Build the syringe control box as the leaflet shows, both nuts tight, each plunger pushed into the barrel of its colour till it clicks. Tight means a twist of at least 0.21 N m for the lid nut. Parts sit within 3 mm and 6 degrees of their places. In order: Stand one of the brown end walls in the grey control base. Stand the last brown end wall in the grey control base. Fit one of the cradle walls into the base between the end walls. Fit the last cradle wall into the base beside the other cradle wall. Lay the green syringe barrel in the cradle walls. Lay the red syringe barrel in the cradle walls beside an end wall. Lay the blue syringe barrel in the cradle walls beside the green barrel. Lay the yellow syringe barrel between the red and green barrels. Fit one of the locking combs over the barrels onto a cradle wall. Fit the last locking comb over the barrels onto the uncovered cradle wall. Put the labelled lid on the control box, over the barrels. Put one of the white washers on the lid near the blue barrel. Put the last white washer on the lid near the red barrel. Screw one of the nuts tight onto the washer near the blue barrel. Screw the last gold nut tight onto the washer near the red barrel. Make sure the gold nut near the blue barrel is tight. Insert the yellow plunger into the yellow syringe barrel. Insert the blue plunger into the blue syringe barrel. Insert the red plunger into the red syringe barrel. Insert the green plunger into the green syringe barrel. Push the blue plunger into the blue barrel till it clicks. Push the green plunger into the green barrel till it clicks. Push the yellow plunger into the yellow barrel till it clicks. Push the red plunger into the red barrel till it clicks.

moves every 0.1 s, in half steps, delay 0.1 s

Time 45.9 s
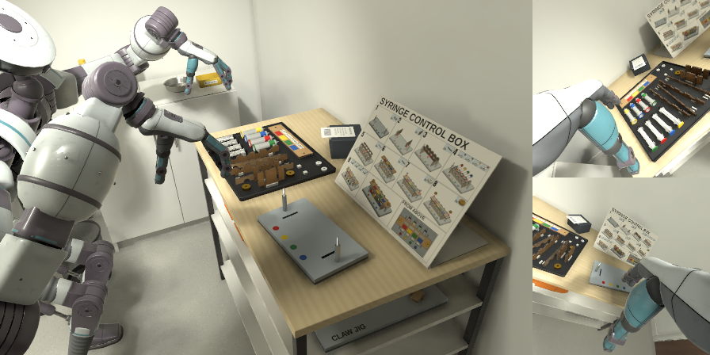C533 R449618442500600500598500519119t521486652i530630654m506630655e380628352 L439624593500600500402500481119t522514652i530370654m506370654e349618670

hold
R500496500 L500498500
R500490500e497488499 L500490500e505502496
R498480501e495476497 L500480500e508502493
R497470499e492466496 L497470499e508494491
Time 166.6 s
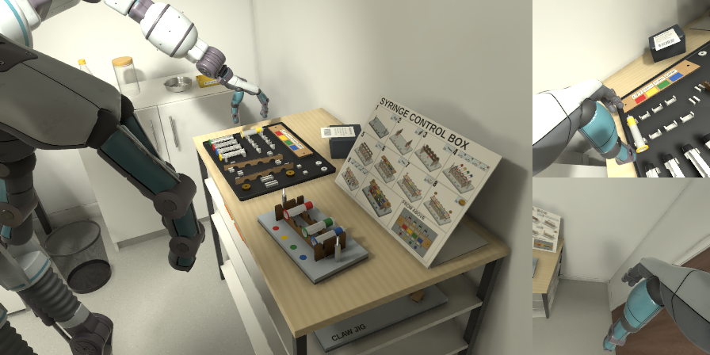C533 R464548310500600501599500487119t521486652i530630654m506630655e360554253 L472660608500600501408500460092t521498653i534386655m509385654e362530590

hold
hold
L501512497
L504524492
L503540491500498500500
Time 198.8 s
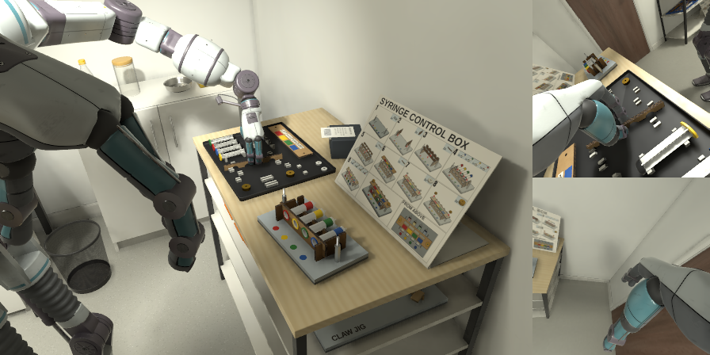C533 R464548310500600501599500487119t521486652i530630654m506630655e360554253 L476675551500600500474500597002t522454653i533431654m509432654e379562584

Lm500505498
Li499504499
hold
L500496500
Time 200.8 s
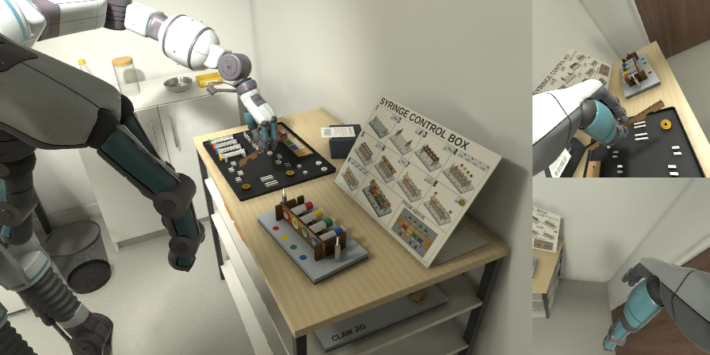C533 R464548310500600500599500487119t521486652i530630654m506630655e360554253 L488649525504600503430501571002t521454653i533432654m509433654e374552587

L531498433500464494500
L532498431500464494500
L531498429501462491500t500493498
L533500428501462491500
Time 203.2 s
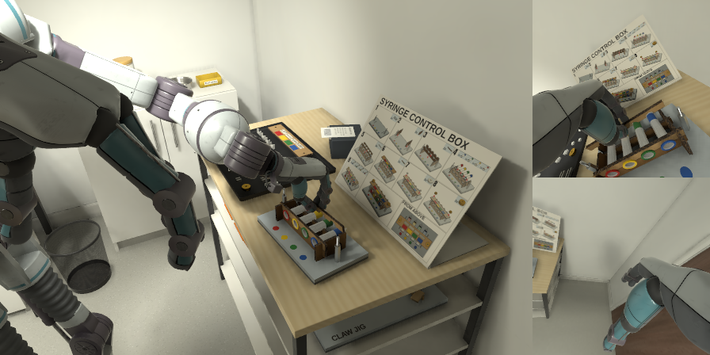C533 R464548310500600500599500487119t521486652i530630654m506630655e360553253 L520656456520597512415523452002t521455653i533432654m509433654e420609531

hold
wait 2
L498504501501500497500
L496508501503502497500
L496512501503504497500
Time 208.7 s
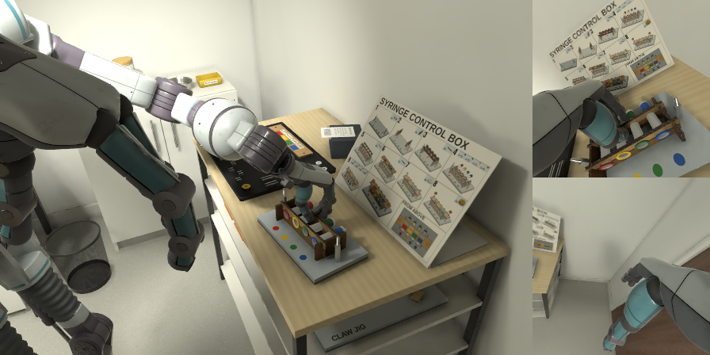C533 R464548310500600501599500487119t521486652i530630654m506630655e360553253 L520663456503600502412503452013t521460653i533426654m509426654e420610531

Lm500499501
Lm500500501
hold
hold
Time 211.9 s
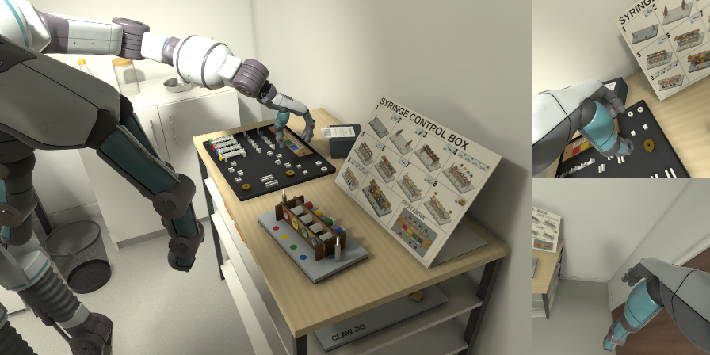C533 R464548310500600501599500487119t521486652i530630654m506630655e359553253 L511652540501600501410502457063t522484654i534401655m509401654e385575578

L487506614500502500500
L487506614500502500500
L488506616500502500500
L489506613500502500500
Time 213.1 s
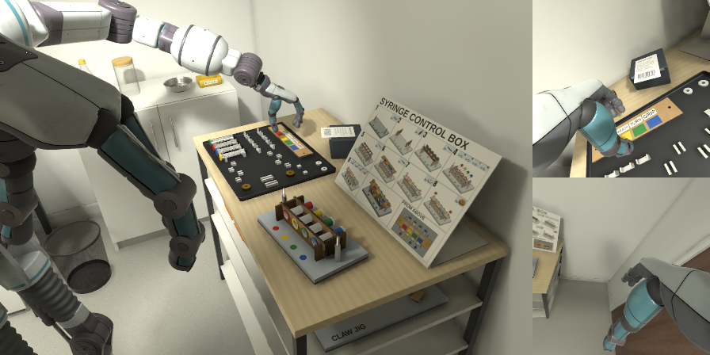C533 R464548310500600501599500487119t521486652i530630654m506630655e360554253 L505662586501600500408501460063t522484654i534401655m509401654e375562585

hold
hold
L505514503
L509530503
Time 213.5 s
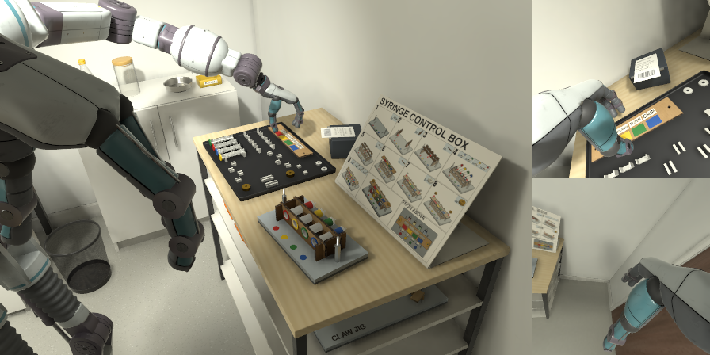C533 R464548310500600501599500487119t521486652i530630654m506630655e360554253 L505662586501600500408501460063t522484654i534401655m509401654e375562585

L509544503503498501500
L505548503
L503540501
L500528500
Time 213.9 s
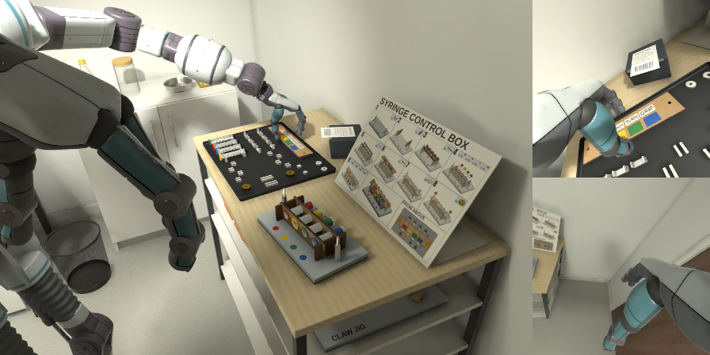C533 R464548310500600500599500487119t521486652i530630654m506630655e360554253 L507671587500600501409500459063t522484654i534401655m509401654e378568583

L496514499
L490510495
L488504496
L491502497
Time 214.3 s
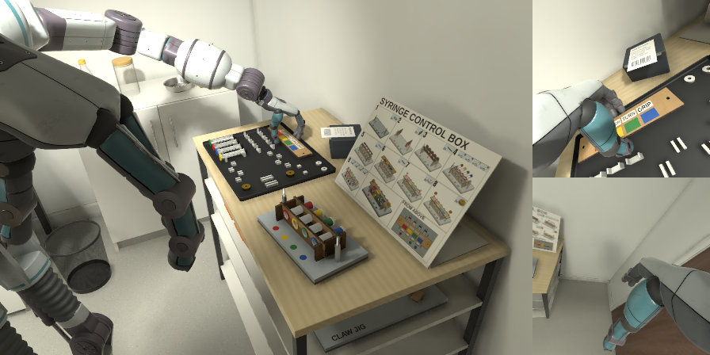C533 R464548310500600501599500487119t521486652i530630654m506630655e360554253 L506674587500600501409501459063t522484654i534401655m509401654e378570583

L495500497
L499500498
L503502501
L505504503
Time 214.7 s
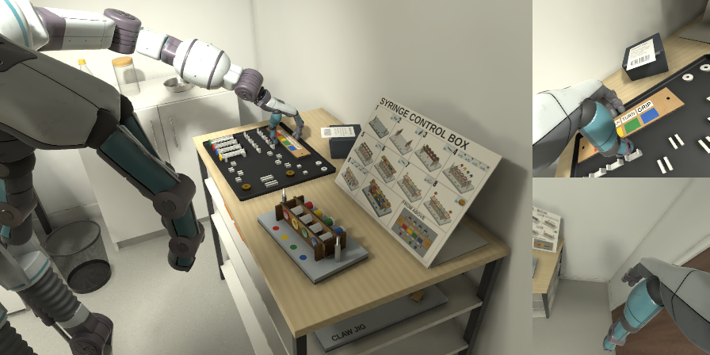C533 R464548310500600501599500487119t521486652i530630654m506630655e360554253 L505674586500600501409501459063t522484654i534401655m509401654e377570583

L504508501
L502510499
hold
hold
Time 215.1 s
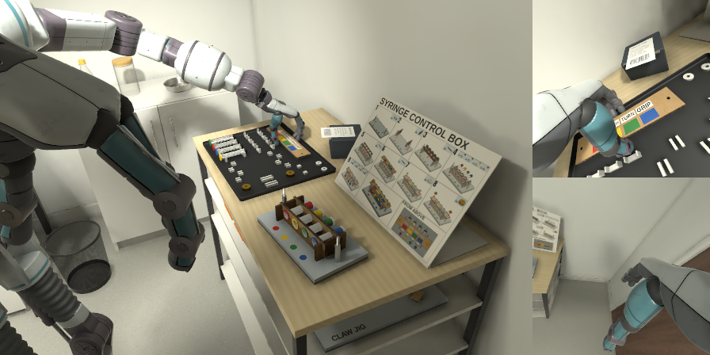C533 R464548310500600501599500487119t521486652i530630654m506630655e360554253 L505676586500600501409501459062t522484654i534401655m509402654e378571582

Lt500497499i500502500m500501500
L501502502t500494499i500505500m500505500
Lt500494500
Lt500496500i500505500m500504500
Lt500501500i500505500m500499500
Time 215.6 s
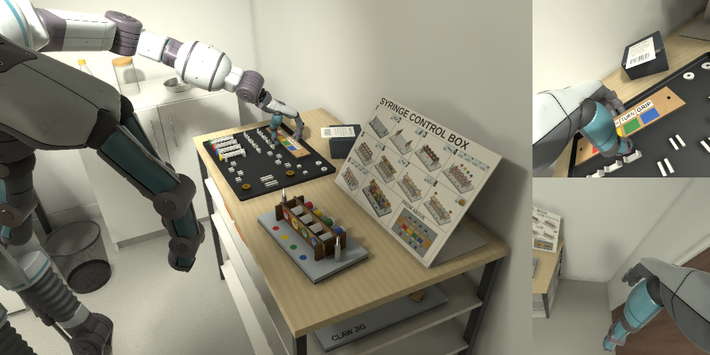C533 R464548310500600501599500487119t521486652i530630654m506630655e360554253 L505676587500600501409501459055t522480653i534405655m509405654e378571582

Lt500499500i500501500m500501500
Lt500495500i500501500m500502500
Lt501490499i500502499m500504499
Lt501490499i499504499m500504499
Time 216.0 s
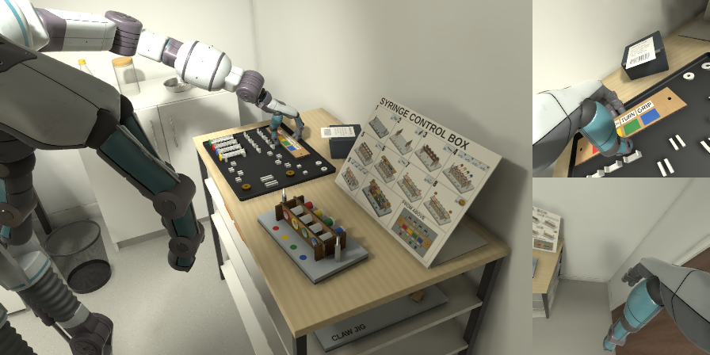C533 R464548310500600501599500487119t521486652i530630654m506630655e360554253 L505676587500600501409501459054t521480653i534406655m509406654e378571582

Lt500490499i499505499m500505499
hold
Lm500505499
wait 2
L500494500
L500486500
L500480500
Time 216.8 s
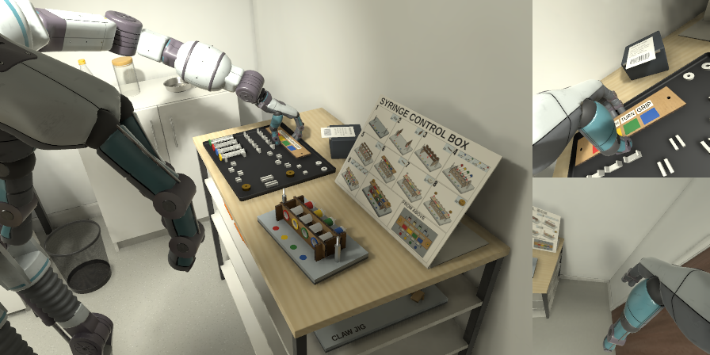C533 R464548310500600501599500487119t521486652i530630654m506630655e360554253 L505676586500600501409501459052t521478653i533406654m509406654e378571582

L499478498
L499468498
L500452500
L500430500
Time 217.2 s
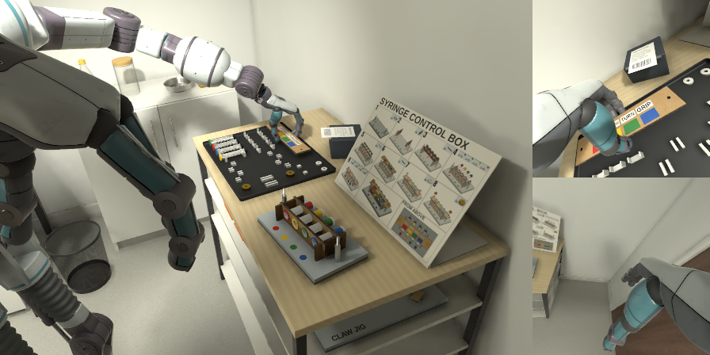C533 R464548310500600501599500487119t521486652i530630654m506630655e360554253 L505671586500600501409501459052t521478653i533406654m509406654e377568584

L501416489
L502416461
L505434427
L508464403498498501500
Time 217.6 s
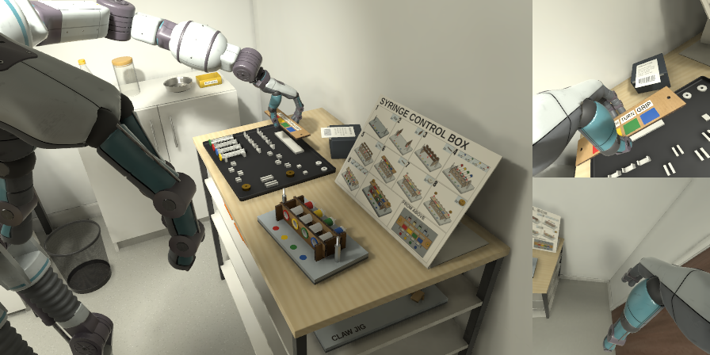C533 R464548310500600500599500487119t521486652i530630654m506630655e360554253 L506655583501600501409501459052t521478653i533406654m509406654e374559586

L511486391
L511496387501498502500
L512496389501498502500e532538481
L509498387
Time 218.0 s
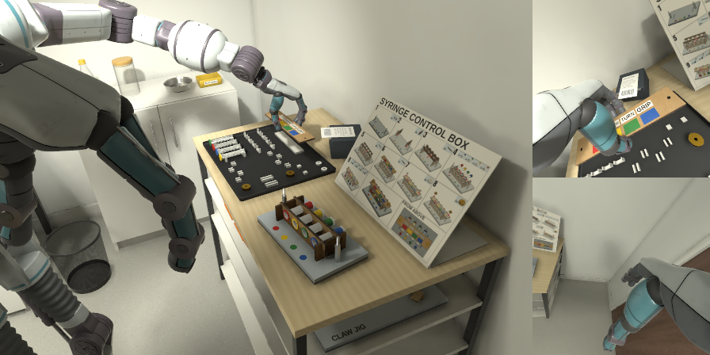C533 R464549310500600500599500487119t521486652i530630654m506630655e360554253 L508650561500600501409501458052t521478653i533406654m509406654e377563584

L509494387498498501500
L507498386
L509496387500496500500
L509498387
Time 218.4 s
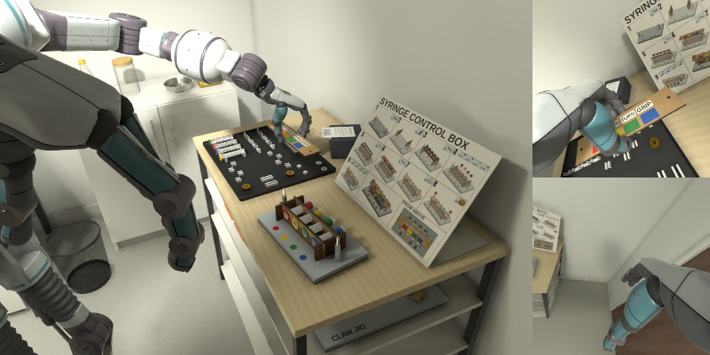C533 R464549310500600500599500487119t521486652i530630654m506630655e360553253 L509649538500600500410500456052t521478653i533406654m509406654e384573579

L509498387501498502500e551550458
L509498387501498502500
L511496387
L511496387500498500500
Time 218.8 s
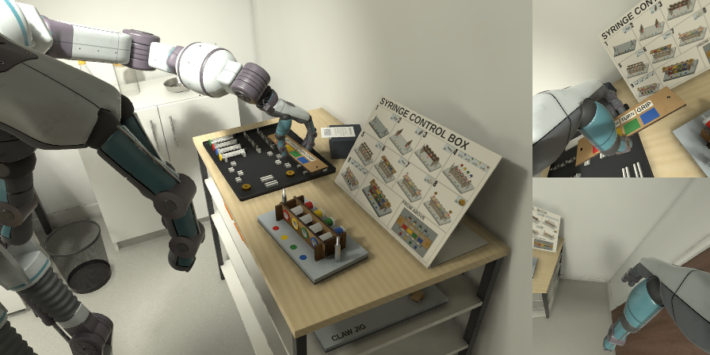C533 R464549310500600500599500487119t521486652i530630654m506630655e360554253 L511648514500600501411500454052t521478653i533406654m509406654e395584571

L509496387
L509496387500498500500e558542434
L509496387501496502500e559536430
L509498387e558536426
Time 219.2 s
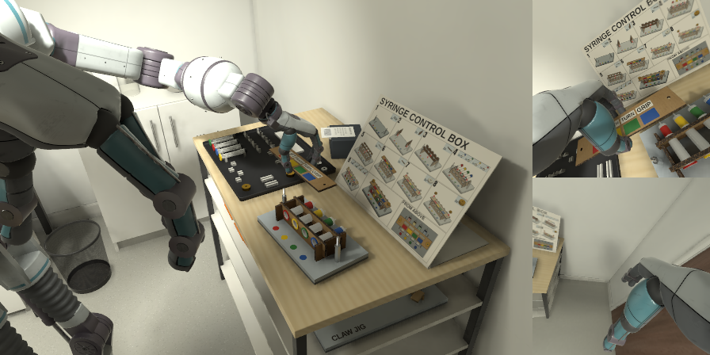C533 R464548310500600500599500487119t521486652i530630654m506630655e360554253 L513647490500600500412500453052t521478653i533406654m509406654e406594558

L509498387500498500500e555536423
L509500392e552534422
L511496398500498500500e548526423
L507506420
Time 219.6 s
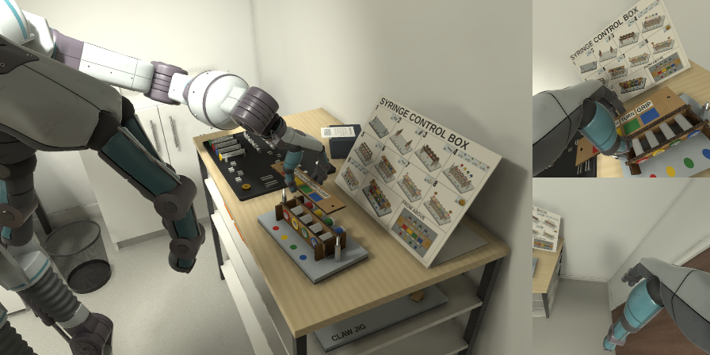C533 R464549310500600500599500487119t521486652i530630654m506630655e360554253 L515647467499600500413500451052t521478653i533406654m509406654e418602542

L503520444
L501524472
L501520489
L500514500
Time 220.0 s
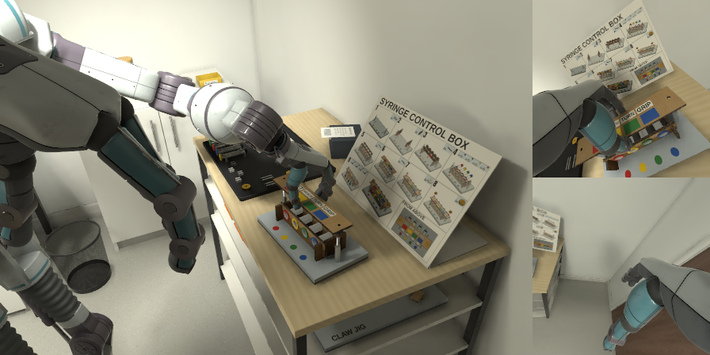C533 R464549310500600501599500487119t521486652i530630654m506630655e360554253 L516650454499600501413499450052t521478653i533406654m509406654e423606531

L498510501
hold
hold
hold
hold
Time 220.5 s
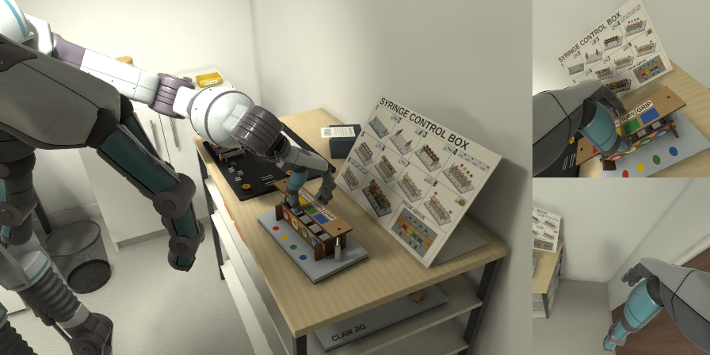C533 R464548310500600501599500487119t521486652i530630654m506630655e360553253 L516652453499600500413499450052t521478653i533406654m509406654e422607531

hold
L500510500502498499500
L499520498504498499500t501490499i500505500
L499520496
L499510498
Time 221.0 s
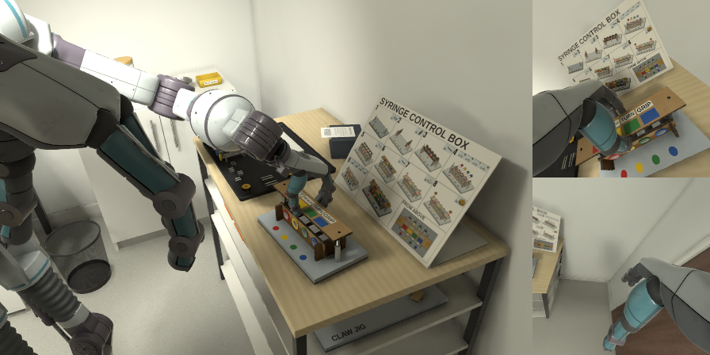C533 R464548310500600500599500487119t521486652i530630654m506630655e360553253 L516655453499600502414501450052t521478653i534406655m509406654e422608530

hold
L498504501
L497502499
L497502499
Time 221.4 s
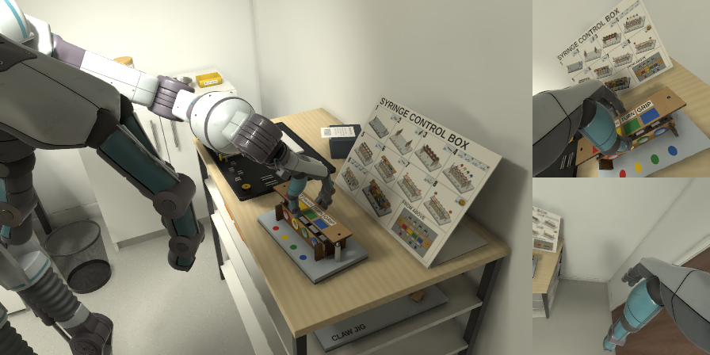C533 R464548310500600501599500487119t521486652i530630654m506630655e360553253 L516656453500600502414501450052t522478653i534406655m509406654e422608530

L497504499
L497502499
hold
L497502499
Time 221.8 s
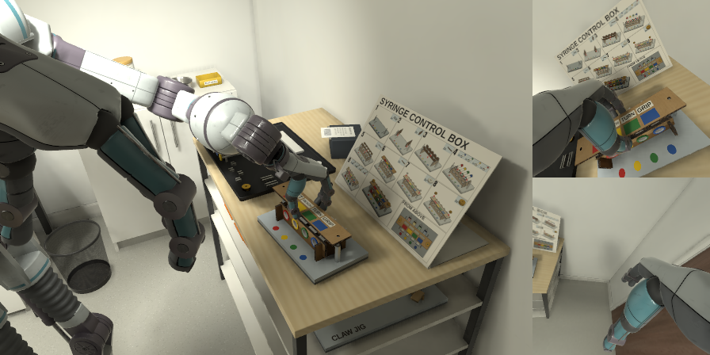C533 R464548310500600501599500487119t521486652i530630654m506630655e360554253 L515656453500600502414501450052t522478653i534406655m509406654e421608530

L500504500
L500504500
L502502499
L502502499
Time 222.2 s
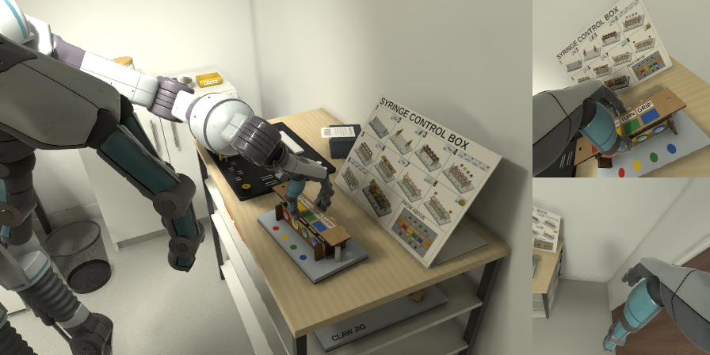C533 R464548310500600501599500487119t521486652i530630654m506630655e360553253 L515657453500600502414501450052t522478653i534406655m509406654e421609530

L500502500
hold
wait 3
L500508500
L501516502497500499500
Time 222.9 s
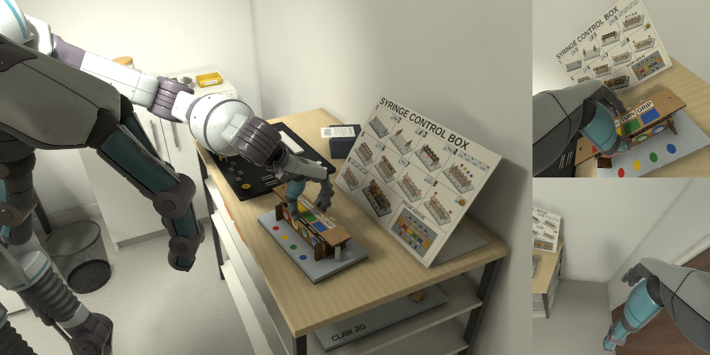C533 R464548310500600501599500487119t521486652i530630654m506630655e360553253 L515657453500600502414501450052t522478653i534406655m509406654e421609530

L498520501
L499518503497500499500e494500506
L500514500
L500510500
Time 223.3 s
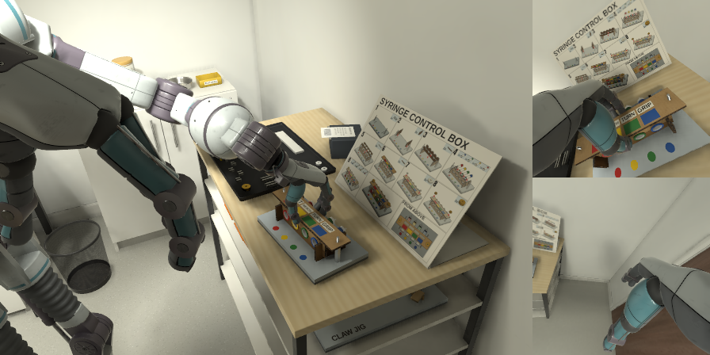C533 R464548310500600501599500487119t521486652i530630654m506630655e360553253 L515661453500600501414500450052t521478653i534406655m509406654e420610530

hold
L500502500
hold
hold
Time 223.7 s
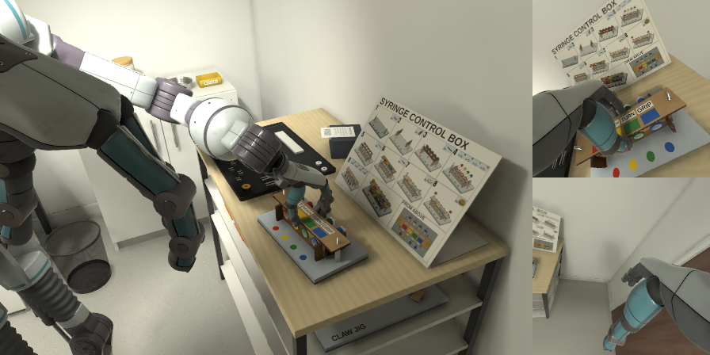C533 R464548310500600501599500487119t521486652i530630654m506630655e360553253 L515662453500600500414501450052t522478653i534406655m509406654e420610530

Lt501493499i500504499m500504499
Lt500498500i500501500m500501500
Lt500501500i500499500m500499500
hold
Lt500501500i500499500m500499500
Li500499500m500499500
Lt500503500i500497500m500497500
Lt500507500i500493500m500493500
Lt500505500i500494500m500495500
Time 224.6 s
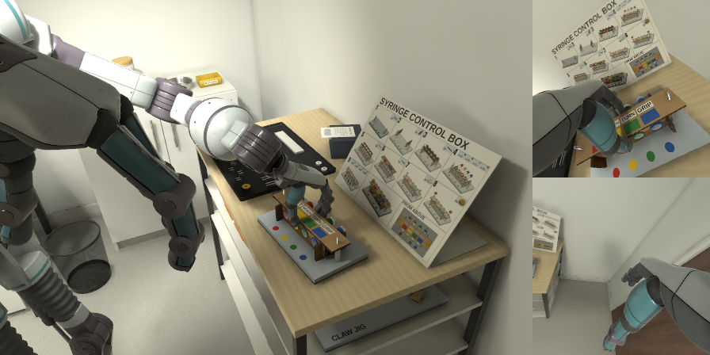C533 R464548310500600501599500487119t521486652i530630654m506630655e360553253 L515662453500600500414500450057t521481653i534404655m509404654e420610530

hold
hold
hold
L500492500
L500482500
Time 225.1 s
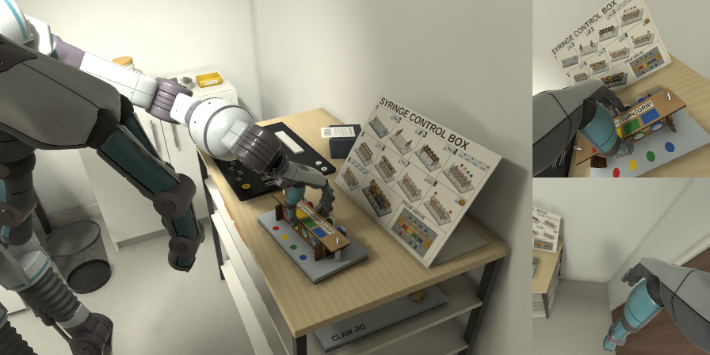C533 R464548310500600501599500487119t521486652i530630654m506630655e360553253 L515662453500600500414501450067t521486653i534398655m509399654e420610530

L500470500
L500464500
L500454500
L500450500
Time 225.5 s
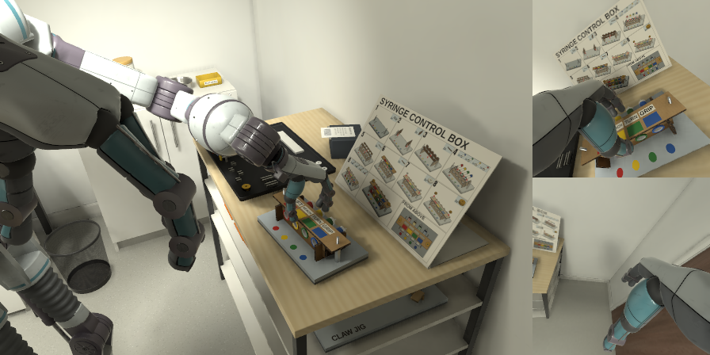C533 R464548310500600501599500487119t521486652i530630654m506630655e360553253 L515657453501600500414501450067t521486653i534398655m509399654e420609531

L500456500
L501472502e508486506
L500486500
L500494500
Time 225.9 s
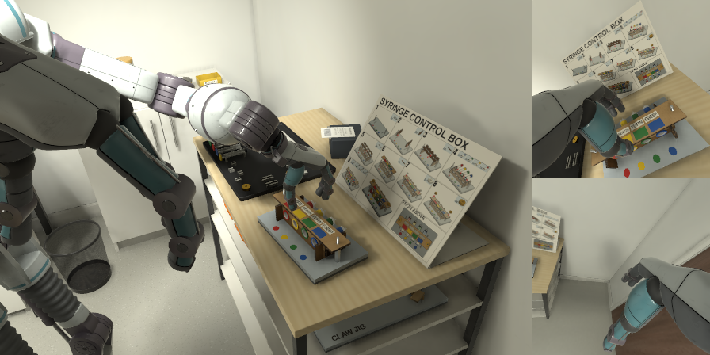C533 R464549310500600501599500487119t521486652i530630654m506630655e360553253 L515648453501600500414501450067t521486653i534398655m509399654e422606531

hold
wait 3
Lt500503500i498496500m499505498
Lt500512501i495487501m498522487
Lt500520500i492482500m498539466
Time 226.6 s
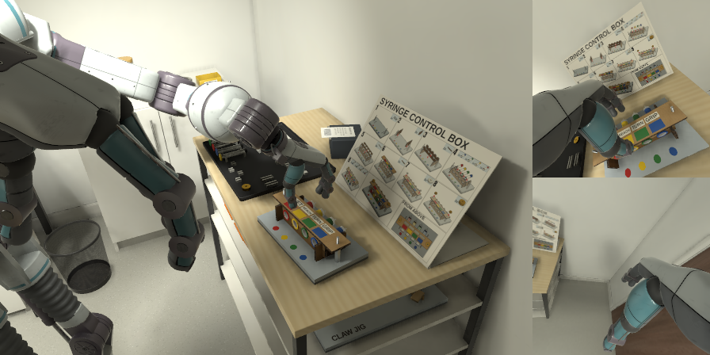C533 R464548310500600501599500487119t521486652i530630654m506630655e360553253 L515647453500600500414500450067t521486654i534397655m509400654e423605532

Lt500522499i490478498m500539449
Lt500517497m501521457
Lt500509498i497492498m501507479
Li498498499m501503491
